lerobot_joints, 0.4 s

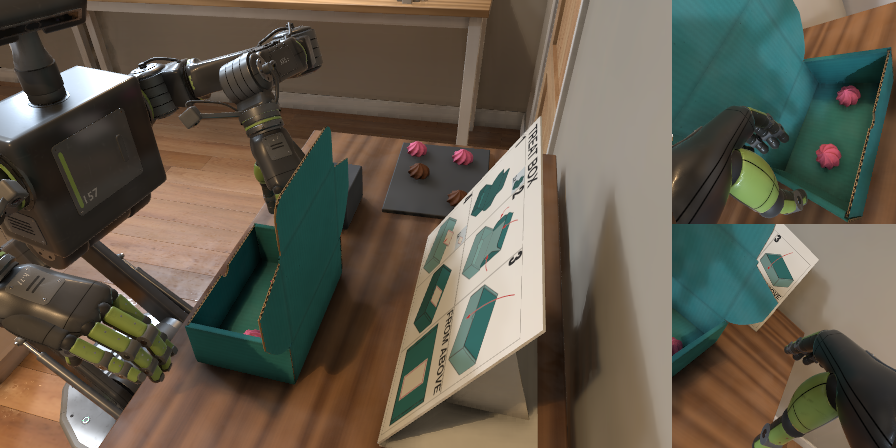R joints 87 74 -53 108 87 -76 16, 483 -333 185, 20 7 -98, 93 30 21, 96, tips 15 -12 123, 21 106 124, 4 106 125, -13 107 122, -28 104 102. L joints 104 29 -81 105 79 -75 47, 476 9 126, 1 -1 -100, -84 54 -1, 60, tips 15 -10 124, 21 -84 126, 4 -85 126, -12 -84 121, -28 -87 110. Torso joints 227. Base. Camera 874 -539 636, -38 69 -62, 89 45 -5
{"right_j1.pos": 87.3, "right_j2.pos": 73.9, "right_j3.pos": -52.8, "right_j4.pos": 107.5, "right_j5.pos": 86.6, "right_j6.pos": -75.8, "right_j7.pos": 15.9, "right_grip.pos": 100, "right_thumb_x.pos": 15.0, "right_thumb_y.pos": -12.0, "right_thumb_z.pos": 123.1, "right_index_x.pos": 21.1, "right_index_y.pos": 105.6, "right_index_z.pos": 124.2, "right_middle_x.pos": 4.0, "right_middle_y.pos": 106.3, "right_middle_z.pos": 125.3, "right_ring_x.pos": -12.5, "right_ring_y.pos": 106.7, "right_ring_z.pos": 121.6, "right_little_x.pos": -28.2, "right_little_y.pos": 104.4, "right_little_z.pos": 102.2, "left_j1.pos": 103.6, "left_j2.pos": 29.3, "left_j3.pos": -80.9, "left_j4.pos": 105.1, "left_j5.pos": 79.0, "left_j6.pos": -75.2, "left_j7.pos": 46.7, "left_grip.pos": 62, "left_thumb_x.pos": 14.7, "left_thumb_y.pos": -9.5, "left_thumb_z.pos": 124.2, "left_index_x.pos": 21.2, "left_index_y.pos": -83.9, "left_index_z.pos": 125.8, "left_middle_x.pos": 4.2, "left_middle_y.pos": -84.6, "left_middle_z.pos": 125.6, "left_ring_x.pos": -12.4, "left_ring_y.pos": -84.5, "left_ring_z.pos": 121.3, "left_little_x.pos": -28.0, "left_little_y.pos": -86.8, "left_little_z.pos": 109.5, "t1.pos": 226.8, "forward.pos": 0.0, "left.pos": 0.0, "turn_left.pos": 0.0}

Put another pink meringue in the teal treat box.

{"right_j1.pos": 87.3, "right_j2.pos": 73.9, "right_j3.pos": -52.8, "right_j4.pos": 107.4, "right_j5.pos": 86.7, "right_j6.pos": -75.8, "right_j7.pos": 15.8, "right_grip.pos": 100, "right_thumb_x.pos": 14.9, "right_thumb_y.pos": -12.0, "right_thumb_z.pos": 123.1, "right_index_x.pos": 21.1, "right_index_y.pos": 105.6, "right_index_z.pos": 124.3, "right_middle_x.pos": 3.9, "right_middle_y.pos": 106.3, "right_middle_z.pos": 125.3, "right_ring_x.pos": -12.6, "right_ring_y.pos": 106.7, "right_ring_z.pos": 121.6, "right_little_x.pos": -28.2, "right_little_y.pos": 104.3, "right_little_z.pos": 102.2, "left_j1.pos": 104.3, "left_j2.pos": 44.5, "left_j3.pos": -80.7, "left_j4.pos": 116.5, "left_j5.pos": 77.4, "left_j6.pos": -80.9, "left_j7.pos": 55.7, "left_grip.pos": 63, "left_thumb_x.pos": 14.8, "left_thumb_y.pos": -9.1, "left_thumb_z.pos": 124.2, "left_index_x.pos": 21.2, "left_index_y.pos": -84.1, "left_index_z.pos": 125.8, "left_middle_x.pos": 4.2, "left_middle_y.pos": -84.8, "left_middle_z.pos": 125.6, "left_ring_x.pos": -12.4, "left_ring_y.pos": -84.7, "left_ring_z.pos": 121.3, "left_little_x.pos": -27.9, "left_little_y.pos": -86.8, "left_little_z.pos": 109.5, "t1.pos": 226.3, "forward.pos": 0.0, "left.pos": -0.1, "turn_left.pos": 0.0}
